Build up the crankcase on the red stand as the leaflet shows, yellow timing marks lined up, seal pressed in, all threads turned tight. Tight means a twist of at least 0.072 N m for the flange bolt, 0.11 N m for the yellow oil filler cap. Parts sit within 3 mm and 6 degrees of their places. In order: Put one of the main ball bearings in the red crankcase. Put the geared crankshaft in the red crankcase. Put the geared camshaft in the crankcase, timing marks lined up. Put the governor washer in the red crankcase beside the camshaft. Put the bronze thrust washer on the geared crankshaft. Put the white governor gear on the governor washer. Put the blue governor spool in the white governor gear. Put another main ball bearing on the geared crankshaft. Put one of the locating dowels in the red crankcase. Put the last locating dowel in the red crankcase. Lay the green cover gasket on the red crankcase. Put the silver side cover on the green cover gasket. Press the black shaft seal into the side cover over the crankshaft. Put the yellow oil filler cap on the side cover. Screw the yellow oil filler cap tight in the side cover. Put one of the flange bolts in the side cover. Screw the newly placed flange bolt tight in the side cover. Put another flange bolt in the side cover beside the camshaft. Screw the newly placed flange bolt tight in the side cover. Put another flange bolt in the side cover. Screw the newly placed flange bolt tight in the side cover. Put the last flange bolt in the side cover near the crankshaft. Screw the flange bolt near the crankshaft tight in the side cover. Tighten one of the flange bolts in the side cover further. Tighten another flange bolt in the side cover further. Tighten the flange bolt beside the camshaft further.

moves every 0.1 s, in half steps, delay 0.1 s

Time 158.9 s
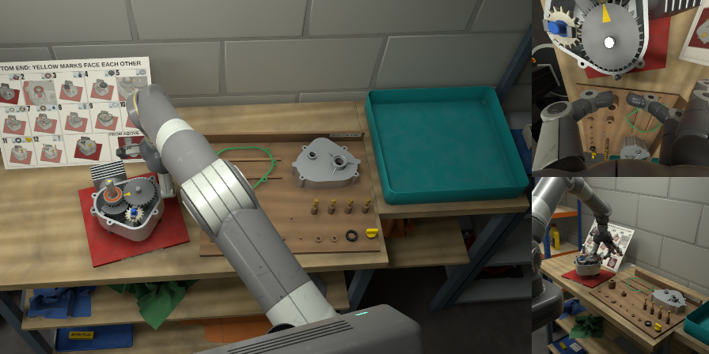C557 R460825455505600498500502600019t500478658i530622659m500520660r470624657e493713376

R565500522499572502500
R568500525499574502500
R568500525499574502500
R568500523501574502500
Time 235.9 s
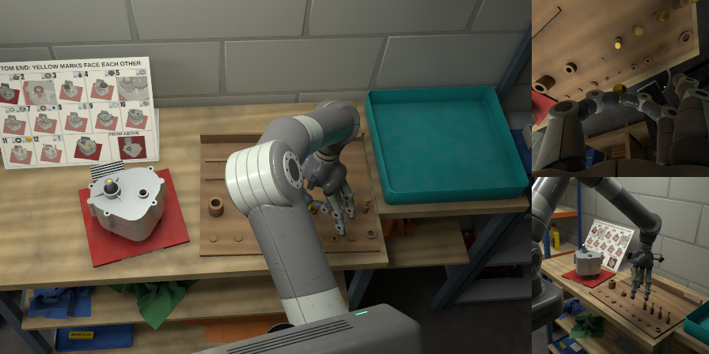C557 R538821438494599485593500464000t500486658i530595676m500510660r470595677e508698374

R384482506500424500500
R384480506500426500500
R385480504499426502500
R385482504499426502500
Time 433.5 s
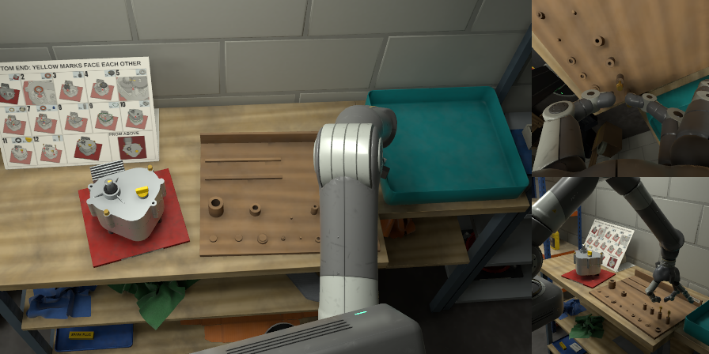C557 R573837454500600499546501589014t500480658i530625657m500517660r470624657e544700388

hold
hold
hold
hold
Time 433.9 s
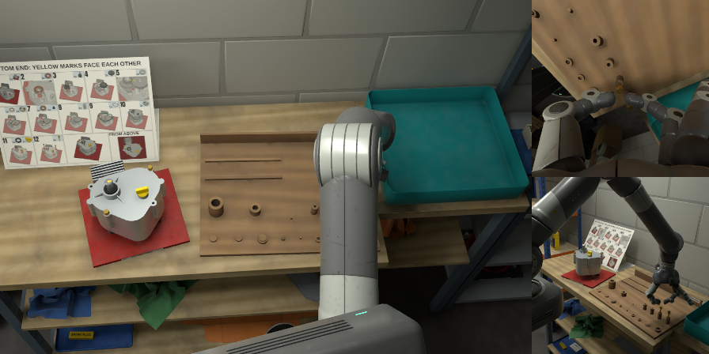C557 R573838454500600500546500589014t500480658i530625657m500517660r470624657e544700389

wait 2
R498516499
R498532499
R498524499
R500508500
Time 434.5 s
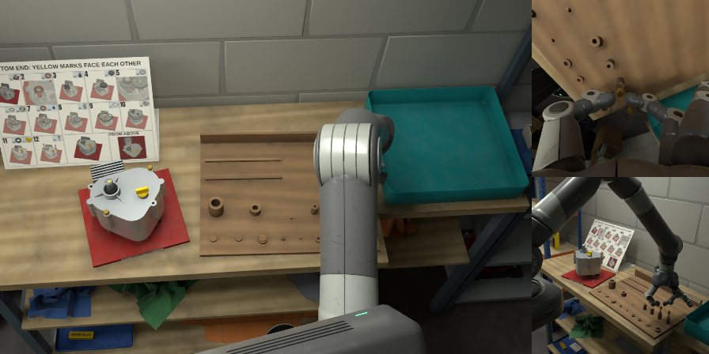C557 R573842454500600499546501589014t500480658i530625657m500517660r470624657e544703390

hold
hold
Rt500504500m500496500
Rt500505500m500495500
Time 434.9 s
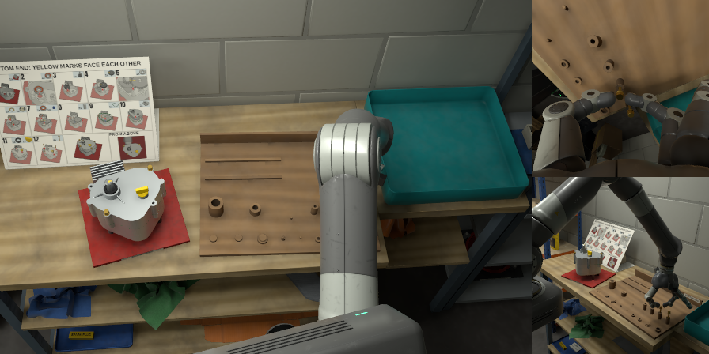C557 R573842454500600500546500589014t500480658i530625657m500517660r470624657e545703390

Rm500495500
Rt500504500m500495500
Rt500504500m500495500
Rt500499500m500498499
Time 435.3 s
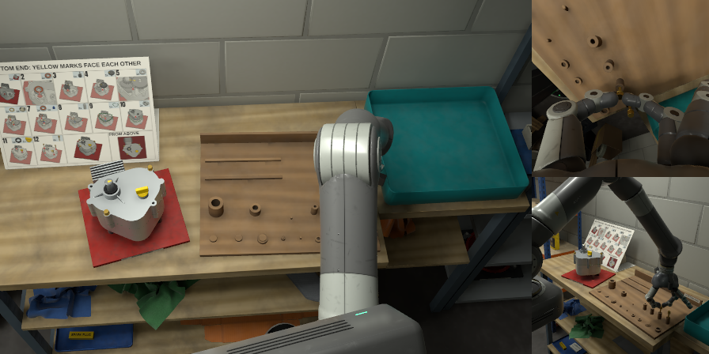C557 R573842454500600500546500589004t500485658i530625657m500512661r470624657e545703390

Rt500501498i500498501m500495497r500497502
Rt500502497i500494505m500494495r500493506
Rt500502498i500493506m500496497r500492506
Rt500504498i500492506m500495498r500492506
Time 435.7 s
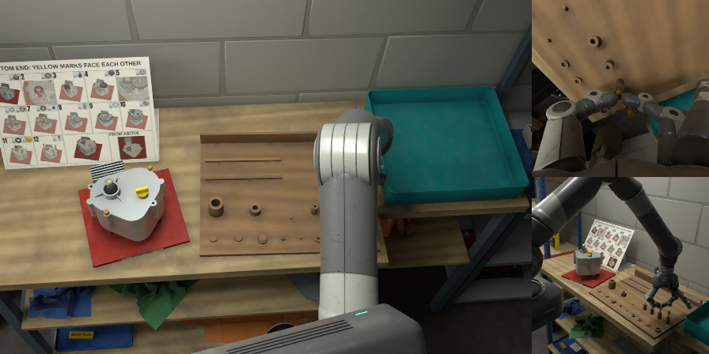C557 R573842454500600500546500589004t500484658i530621660m500511660r470620661e545703390

Rt500505498i500492506m500494498r500492506
Ri500492506m500493497r500492505
Rt500505497i500492505r500492505
R500494500i500492505m500492496r500492505
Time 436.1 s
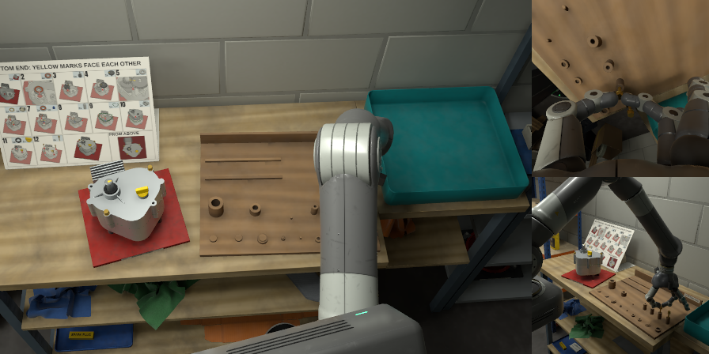C557 R573842454500600500546500589004t500484658i530611668m500511660r470609668e545703390

R500488500i500493504r500492505
R500484500i500493504r500492505
R498482499i500494503r500493504
R500474500
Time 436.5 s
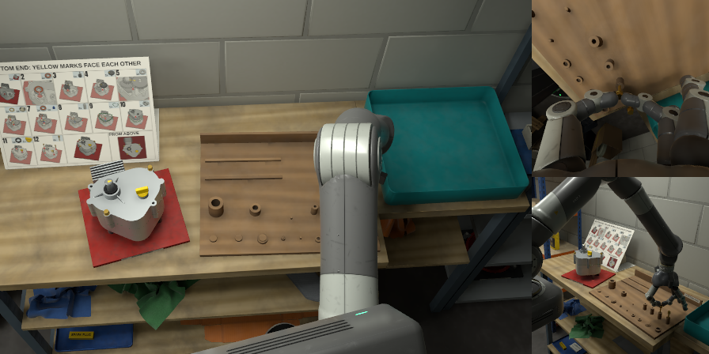C557 R573839454500600500546500589003t500484658i530602673m500511660r470600674e544701389

R500468500i500496502
R500468500500502500500i500496502
R500472500
R500484500
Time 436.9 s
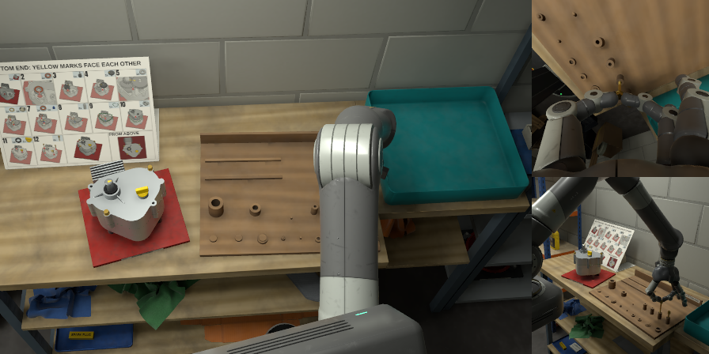C557 R573833454500600500547500588003t500484658i530597676m500511660r470597676e544697386

hold
hold
hold
hold
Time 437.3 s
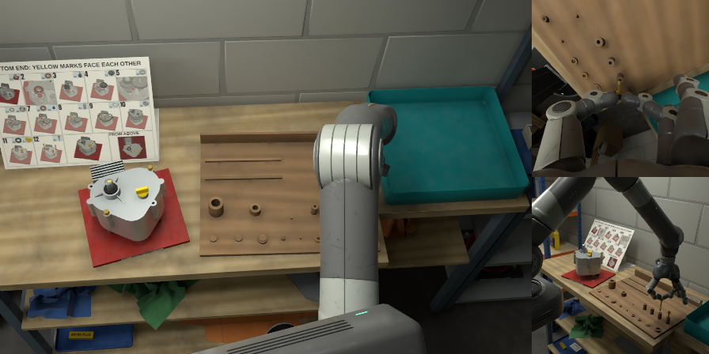C557 R573832454500600500547500588004t500484658i530596676m500511660r470597676e544697386

R478494496
R452486493500498500500
R426480490
R410476488500496500500
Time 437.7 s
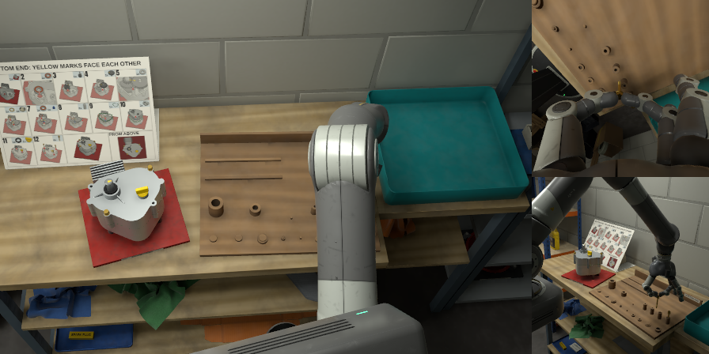C557 R563829452500600500546500589004t500484658i530596676m500511660r470597676e539694382

R394472486500496500500
R382468484500496500500
R376468483499496502500
R378468483499496502500
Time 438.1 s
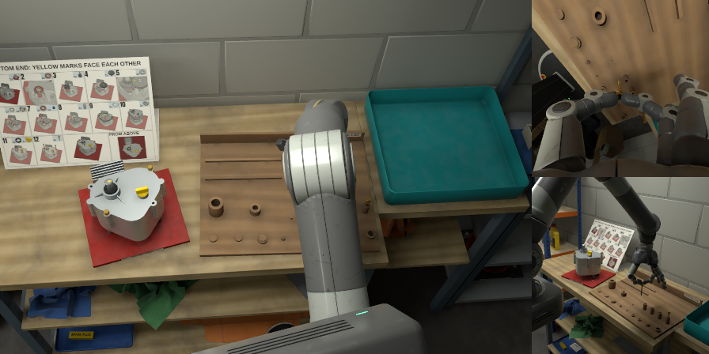C557 R538822449499600501543500590004t500484658i530596676m500511660r470597676e528689374

R380468484499496502500
R379468481499496502500
R378468483500496500500
R378470483500496500500
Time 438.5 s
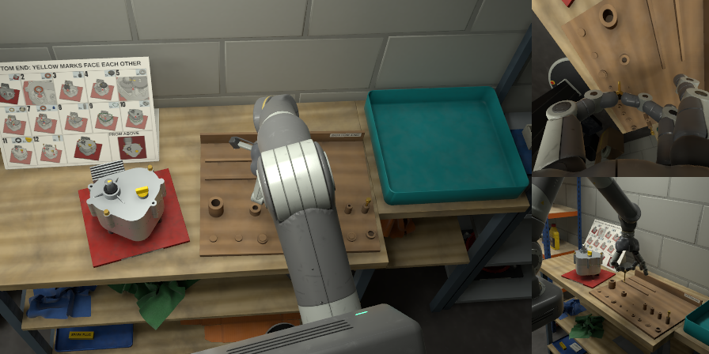C557 R511815445499600501541500591004t500484658i530596676m500511660r470597676e519686366

R380468484499496502500
R380468484499496502500e458504472
R378468483
R378470483499496502500
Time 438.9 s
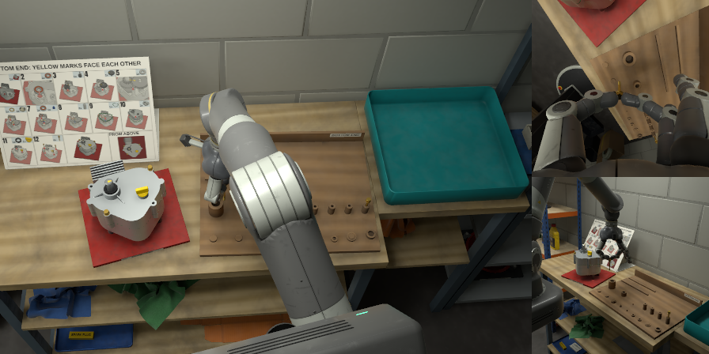C557 R484808441499600501538500592004t500484658i530596676m500511660r470597676e509687360

R380470484501496502500
R384472483501496502500
R396476484
R412486488500496500500
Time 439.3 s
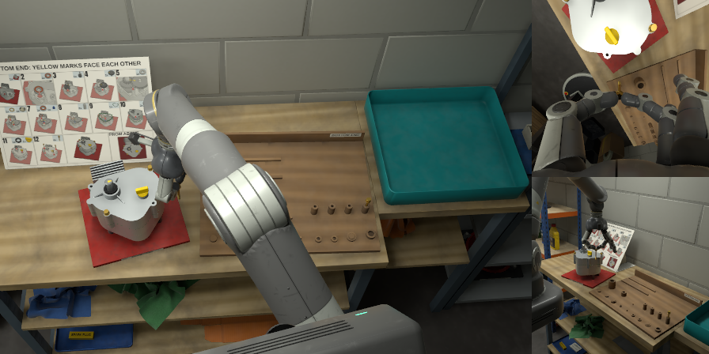C557 R459802437498600501536499593004t500484658i530596676m500511660r470597676e501690357

R438500493
R462510496
R482508497
hold
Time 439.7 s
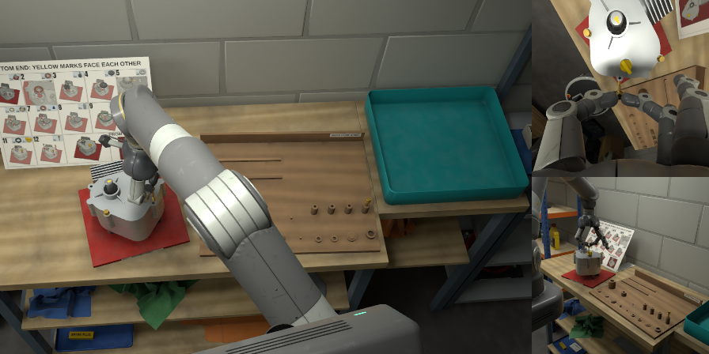C557 R449803436498600501535499594004t500484658i530596676m500511660r470597676e497694357

hold
R502500501499500502500
R500500500
hold
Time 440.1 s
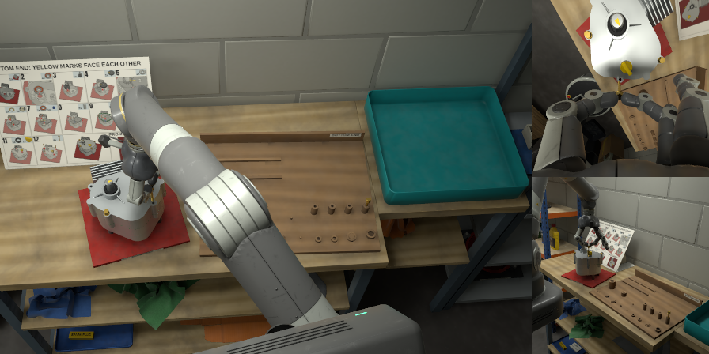C557 R449803436497600501535500594004t500484658i530596676m500511660r470597676e497694358

hold
R500506500502500501500
R498512501504500501500
R498514501
R499514502
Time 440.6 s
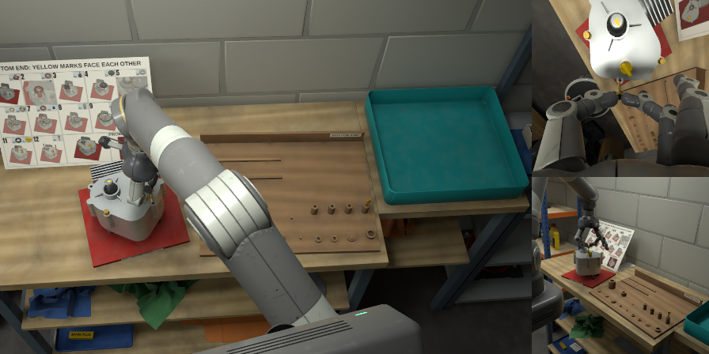C557 R448805436497600503535499594004t500484658i530596676m500511660r470597676e496694357

R500514500
R500514500
R500520500
R500528500
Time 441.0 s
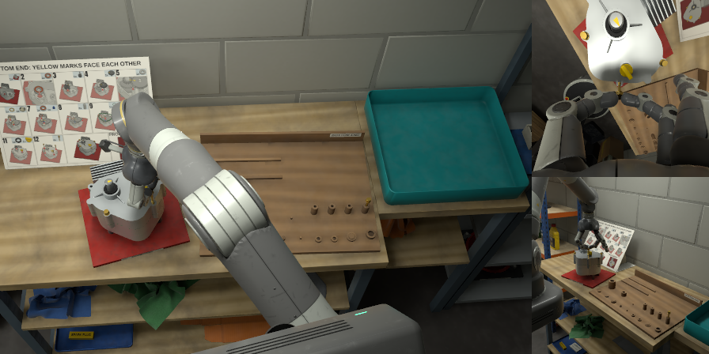C557 R448808436497600503535498594003t500484658i530596676m500511660r470597676e496695358

R500534500501500498500
R500536500499500498500
R500532500497500497500
R500528500497508497500
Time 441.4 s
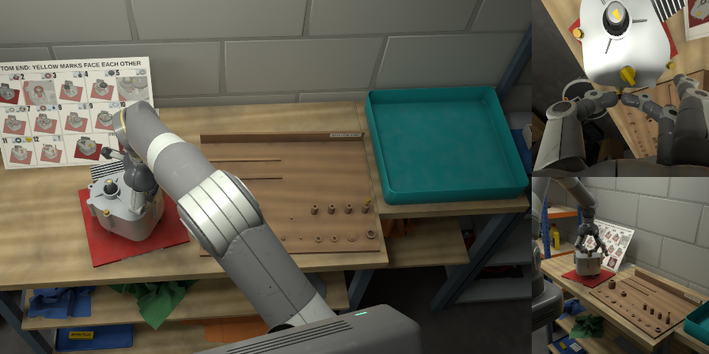C557 R448816436498600502535499594003t500485658i530596676m500511660r470597676e493699361

R500516500499540498500
R499504498498576499500
R499502498500592500500
R499502498500594500500
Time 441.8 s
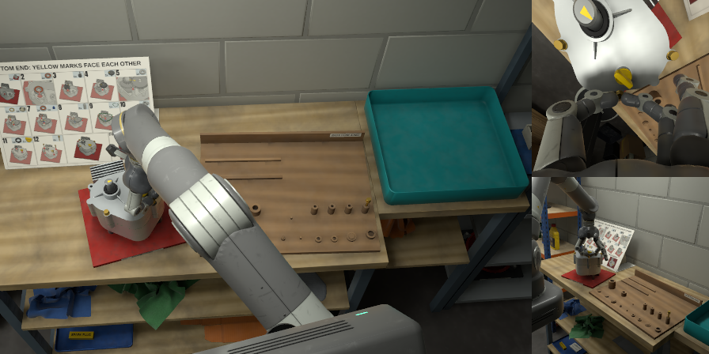C557 R449818437500600500568500573004t500485658i530596676m500511660r470597676e488702359

R499502498499594502500
R499502498499588502500e469516477
R497502497500556500500
hold
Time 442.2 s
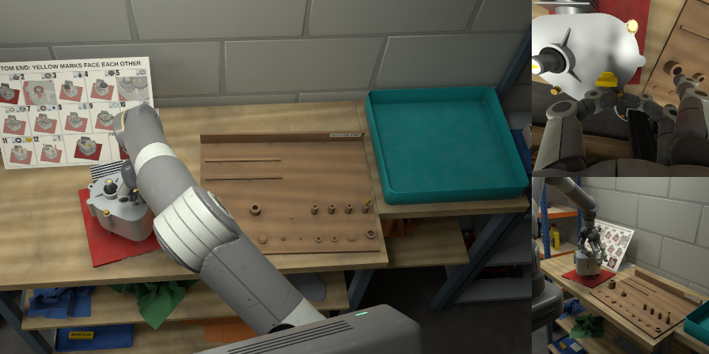C557 R449818436499600500599501516004t500485658i530596676m500512660r470597676e483705355

hold
hold
R497502497500494500500t500503499m500496498
R497500497500482500500t500499500m500499500
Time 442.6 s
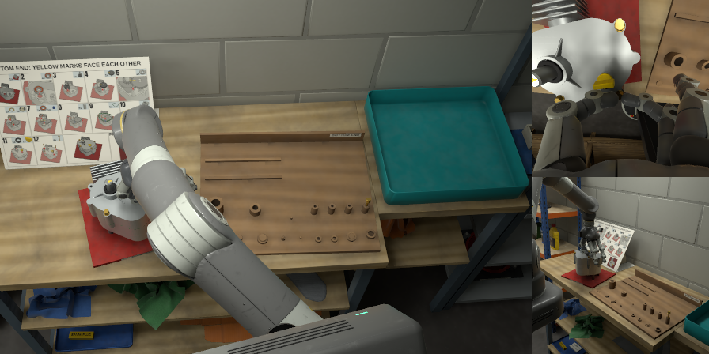C557 R449818436500600501599500513004t500485658i530596676m500512660r470597676e483705354

R496500499500444500500t500498500m500501500
R498502499500404500500t500496500m500503500
R498500499500388500500m500503500
R498500499500386500500
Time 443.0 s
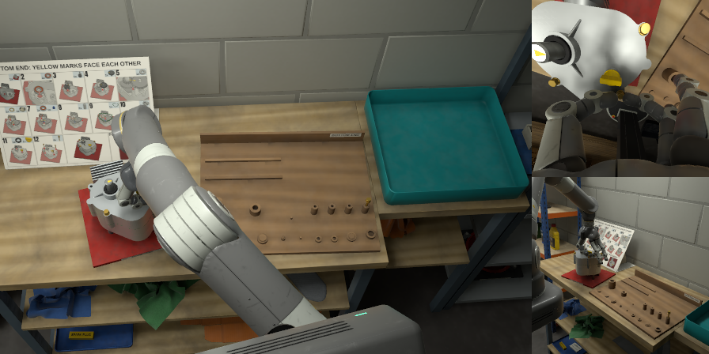C557 R448818436500600501579500561009t500483658i530596676m500514660r470597676e488702358

R500500500500388500500i500502499m500502500r500502499
R500498500500396500500i500514492r500514492
R499498502500436500500i500517490r500516491
R485498500499474502500i500516490r500515490
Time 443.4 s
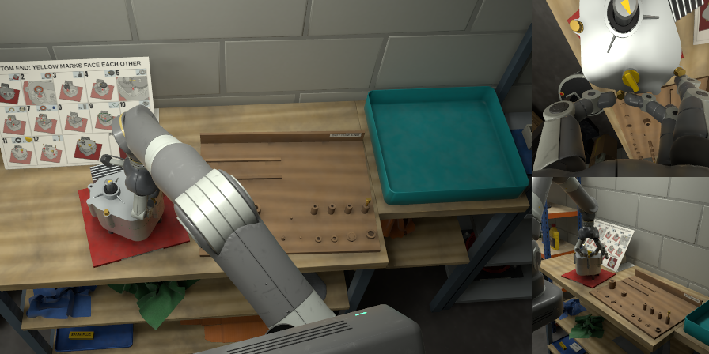C557 R450819436500600501515499599012t500481657i530604672m500517661r470605672e494700363

Ri500513491r500512491
Ri500510492r500510492
R506498502500500500500t500504501i500509493m500495500r500509492
R500500500500492500500t500505501m500494500
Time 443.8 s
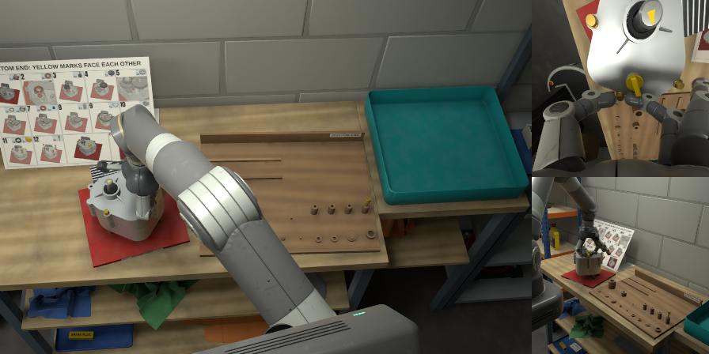C557 R448818436500600500508500600012t500481657i530620661m500517661r470620661e494700363

R497502497500488500500m500494499
Rt500504500m500499500
R501500498500510500500t500500499m500497499
R501500498500544500500t500502498i500497502m500494497r500498502
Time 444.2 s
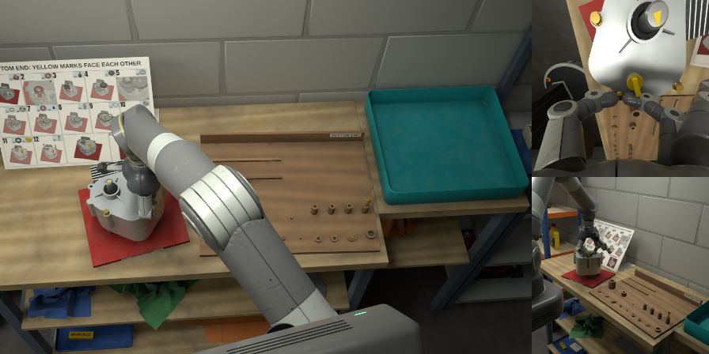C557 R448818436500600501504499600005t500485659i530625657m500514661r470624657e494700363

R501502498500574500500i500495505r500496503
R501502496500588500500i500493506m500493496r500495504
R501502496500592500500t500502498i500492506r500494505
R501502496498590499500t500503498i500492506m500492496r500494504
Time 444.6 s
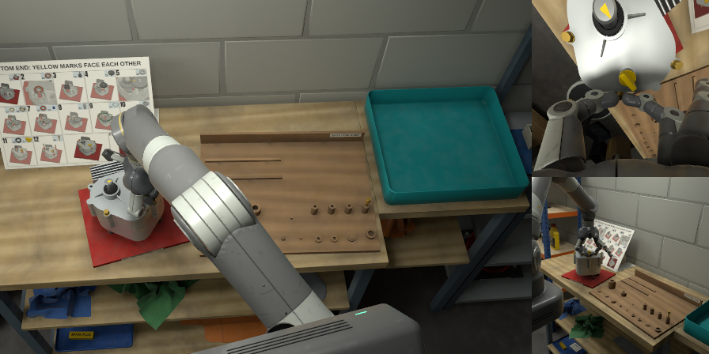C557 R448818436500600501557499582004t500486658i530619662m500513660r470620660e489702360

R499502496500590500500i500492506m500491496r500493505
R500502494500590500500t500504498i500492505r500493505
R500502494499584502500i500492505m500490495r500494504
R497502495500552500500i500493504r500493505
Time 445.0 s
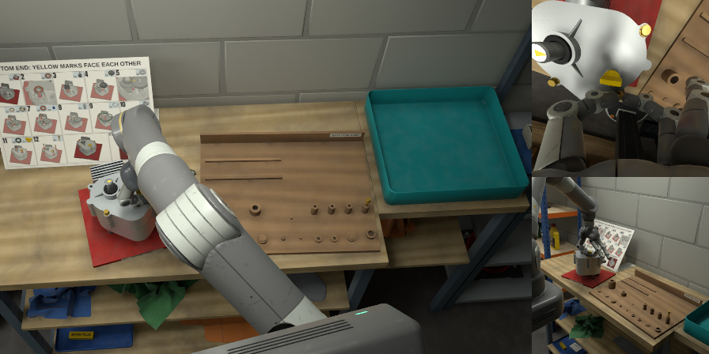C557 R449818436500600500596500528004t500486658i530608669m500513660r470612666e484704356

R497502495500518500500i500492505r500493504
Ri500493504r500493504
Rr500493504
Rt500503498i500498501m500493497r500496502
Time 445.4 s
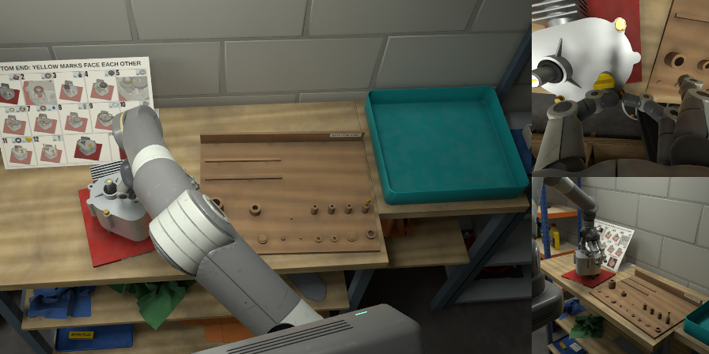C557 R449818436500600501599500512004t500485658i530600674m500512660r470603671e484704355

R497500495500494500500t500501499i500501499m500497499r500501499
R497500495500482500500t500499500i500503499m500501500r500504498
R497500495500448500500t500497500m500502500r500504498
R496500499500416500500t500496500m500503500
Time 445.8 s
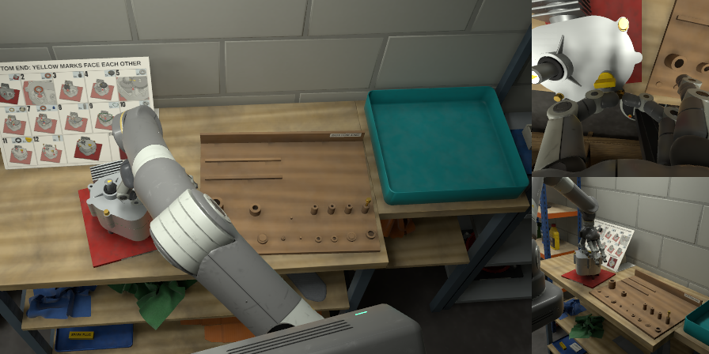C557 R448818436500600501597500524005t500485658i530602674m500514660r470604671e485703356

R498500501500402500500i500499500m500502500
R499500502500400500500e522492518
R500500500500400500500
R498500499500406500500i500506496r500505497
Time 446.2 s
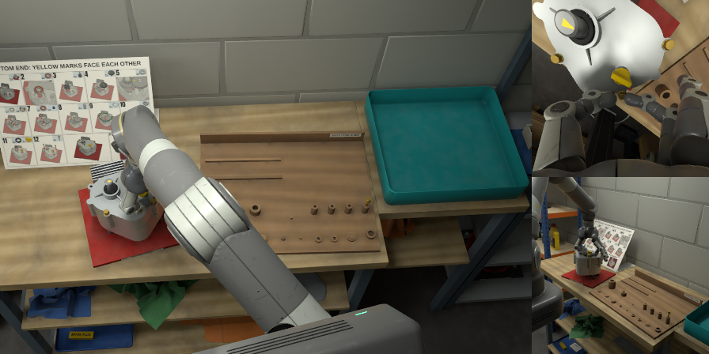C557 R448819436500600500555500584011t500482658i530601674m500516661r470605671e490701360

R500498500500442500500i500511493r500509495
R502500501i500506497r500509495
Ri500511493r500509494
Ri500511492r500509493
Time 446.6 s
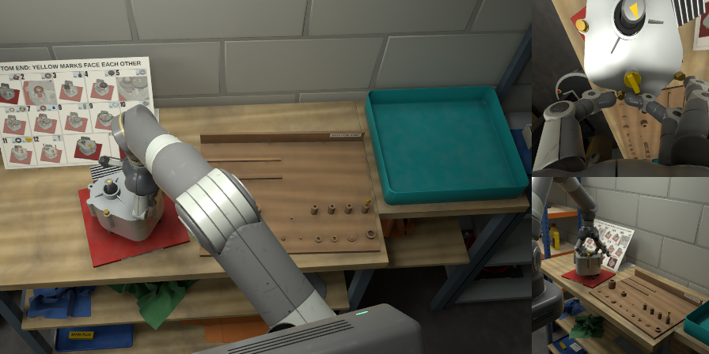C557 R448818436500600500522500598012t500482657i530610668m500517661r470614665e493700362

Ri500510492r500508494
Ri500508493r500506495
R500500500500504500500t500505500i500506495m500494499r500504497
R501500502500514500500
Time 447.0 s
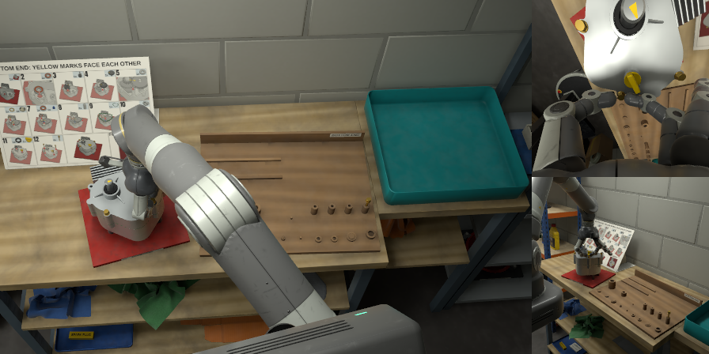C557 R448819436500600500523500597011t500482657i530622659m500516661r470623659e492700362

R501500502500518500500m500495500
R500500500500514500500t500504500m500501500
R501502498500530500500t500500499i500499501m500498498
R501502498500562500500t500502498i500496503m500494497r500497503
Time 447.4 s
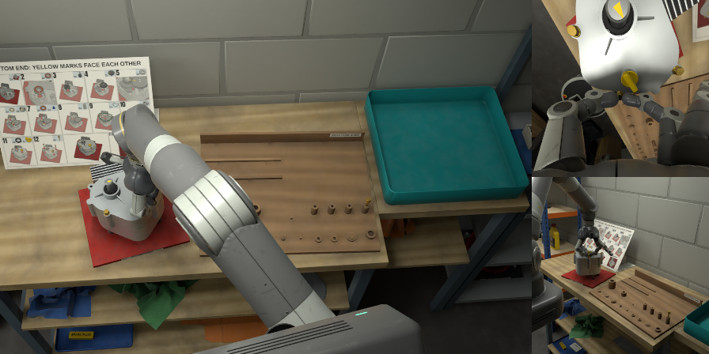C557 R448818436500600500536500593004t500486658i530625657m500513660r470625657e491701361

R502500499500584500500t500502497i500492507m500492496r500493506
R501500498500590500500t500503498i500493506r500493506
R501500498500590500500t500504498i500492506m500491496r500492506
R499500498500590500500i500492506r500492506
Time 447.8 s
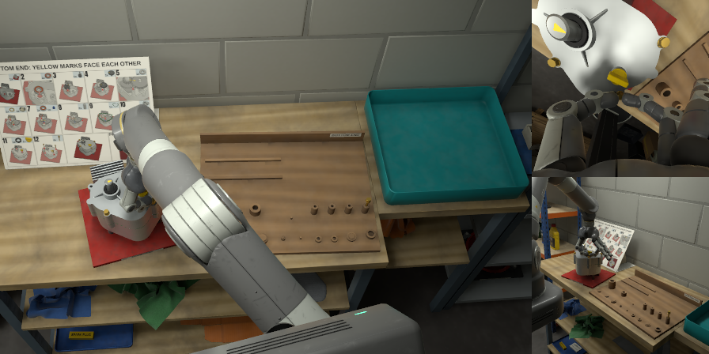C557 R448819437500600500584500554004t500485657i530618663m500512660r470618662e486703357

R499500498500570500500i500492505r500492506
R499502498500532500500i500492505r500492505
Ri500492505r500492505
Ri500492505r500494504
